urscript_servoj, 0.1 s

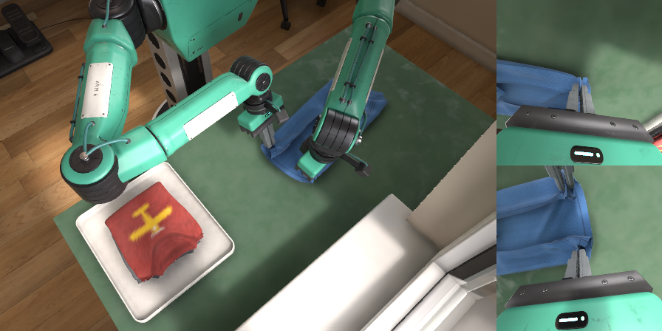R joints 88 43 -90 131 -107 88 86, 468 -135 36, 27 2 -96, 5 -100 -1, 3. L joints 100 -5 -107 64 116 -82 -113, 599 -128 37, -17 -1 -99, 5 -100 0, 5. Torso joints 469. Base. Camera 834 -524 846, -38 32 -87, 69 72 -3
servoj([1.5435, 0.7501, -1.5740, 2.2899, -1.8748, 1.5389, 1.4953]) # right
rq_move(248) # right
servoj([1.7448, -0.0822, -1.8693, 1.1166, 2.0279, -1.4359, -1.9735]) # left
rq_move(243) # left
set_torso([0.469])
set_base([0.000, 0.000, 0.0000])

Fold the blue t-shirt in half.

servoj([1.5468, 0.7880, -1.5675, 2.2990, -1.8660, 1.5350, 1.4666]) # right
rq_move(241) # right
servoj([1.7407, -0.1156, -1.8587, 1.0742, 2.0277, -1.4509, -1.9763]) # left
rq_move(239) # left
